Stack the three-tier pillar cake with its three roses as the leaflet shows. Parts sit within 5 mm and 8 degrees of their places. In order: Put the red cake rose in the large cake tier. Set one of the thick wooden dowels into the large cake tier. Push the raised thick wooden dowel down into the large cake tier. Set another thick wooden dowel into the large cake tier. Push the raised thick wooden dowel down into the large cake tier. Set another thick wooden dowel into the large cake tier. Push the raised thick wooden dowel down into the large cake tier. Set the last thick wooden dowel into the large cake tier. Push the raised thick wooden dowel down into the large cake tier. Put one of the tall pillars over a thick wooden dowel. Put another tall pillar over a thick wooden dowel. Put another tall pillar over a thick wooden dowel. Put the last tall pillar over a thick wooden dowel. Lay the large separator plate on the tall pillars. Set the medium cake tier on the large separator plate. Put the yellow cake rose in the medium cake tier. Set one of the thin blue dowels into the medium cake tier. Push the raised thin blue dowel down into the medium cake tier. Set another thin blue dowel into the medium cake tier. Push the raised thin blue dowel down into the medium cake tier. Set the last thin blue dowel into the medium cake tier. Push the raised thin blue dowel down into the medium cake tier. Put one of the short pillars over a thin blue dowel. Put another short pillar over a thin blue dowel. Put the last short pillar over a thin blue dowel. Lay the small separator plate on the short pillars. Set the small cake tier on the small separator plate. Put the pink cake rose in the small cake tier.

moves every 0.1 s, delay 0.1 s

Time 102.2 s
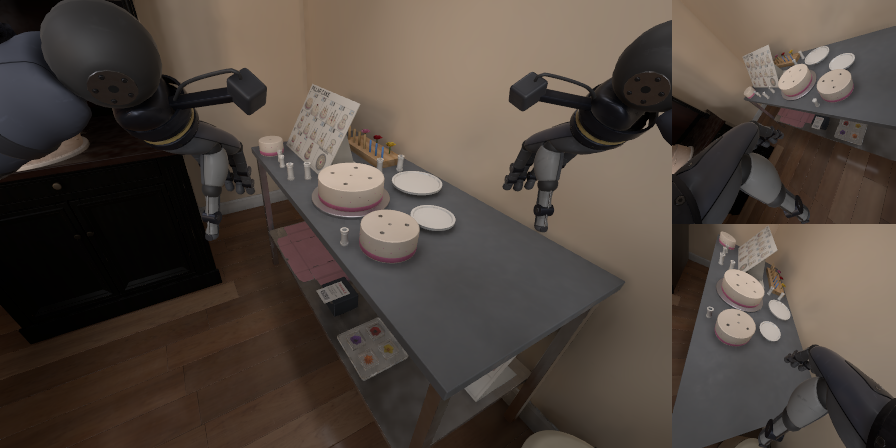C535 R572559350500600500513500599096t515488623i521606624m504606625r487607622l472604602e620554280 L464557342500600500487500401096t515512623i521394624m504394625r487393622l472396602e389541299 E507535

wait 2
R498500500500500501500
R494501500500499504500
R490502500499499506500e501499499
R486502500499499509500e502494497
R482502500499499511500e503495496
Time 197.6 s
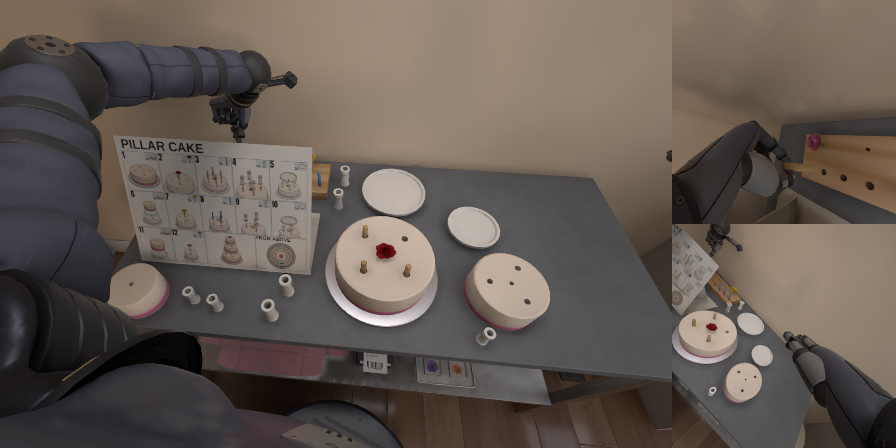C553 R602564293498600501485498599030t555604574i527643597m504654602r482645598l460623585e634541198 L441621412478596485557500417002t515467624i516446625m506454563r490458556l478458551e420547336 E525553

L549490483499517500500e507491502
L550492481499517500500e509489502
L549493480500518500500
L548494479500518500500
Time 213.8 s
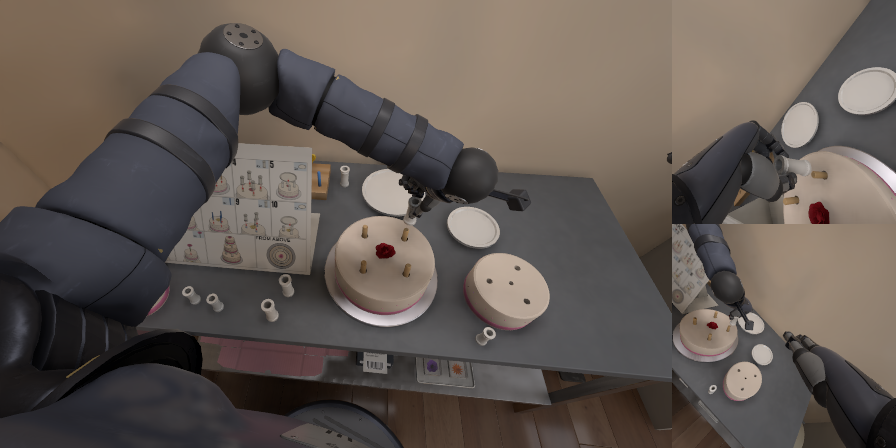C553 R602564293499600501484499599030t555604574i527643597m504654602r482645598l460623585e633539197 L540621350475597506480501402011t515472624i515437625m507455563r490457556l478458551e473546340 E525553

hold
hold
hold
hold
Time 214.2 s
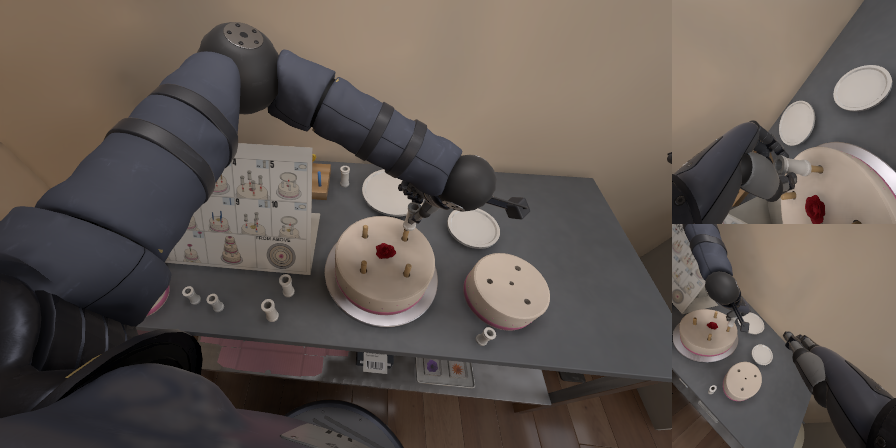C553 R602564293499600501484499599030t555604574i527643597m504654602r482645598l460623585e633539197 L540622349475597506479500402011t515472624i515437625m507455563r490457556l478458551e473546340 E525553

hold
L500505500501500501500
L500510500502500501500
L500514499
L500514500
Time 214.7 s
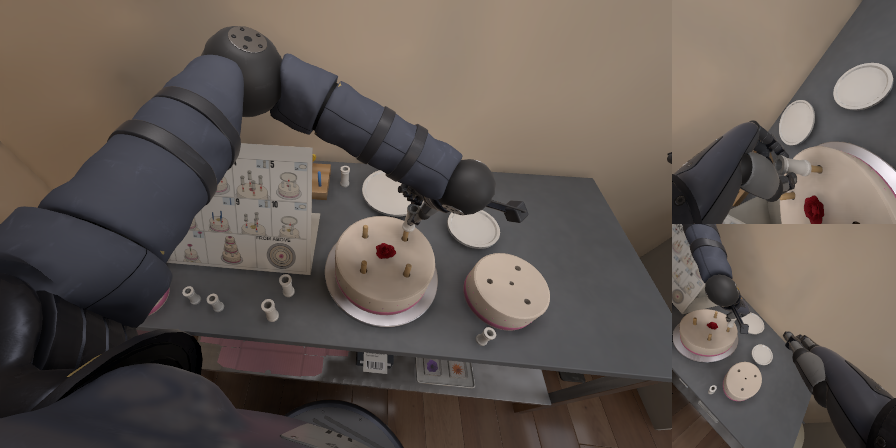C553 R602564293499600501484499599030t555604574i527643597m504654602r482645598l460623585e633539197 L540624349474596507479501402011t515472624i515437625m507455563r490457556l478458551e474547339 E525553

L500516500
L500516500
L499515500
L499514500
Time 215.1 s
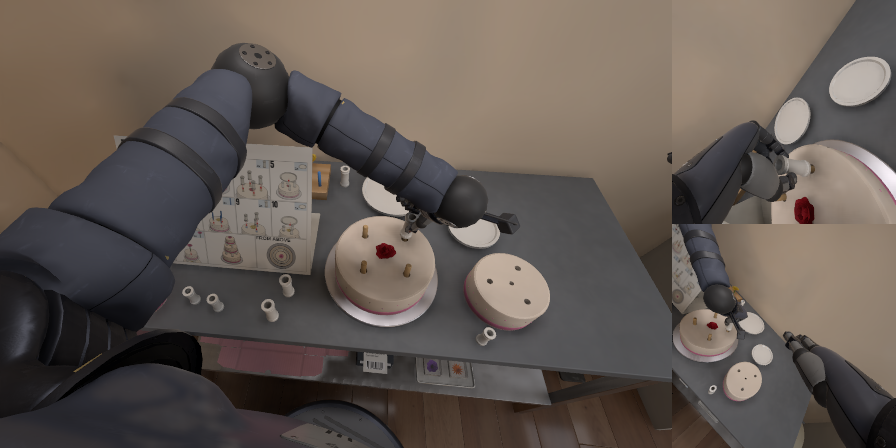C553 R602564293499600501484499599030t555604574i527643597m504654602r482645598l460623585e633539196 L540630349474596507479502402011t515472624i515437625m507455563r490457556l478458551e475551339 E525553

L500508500
hold
L500500500
hold
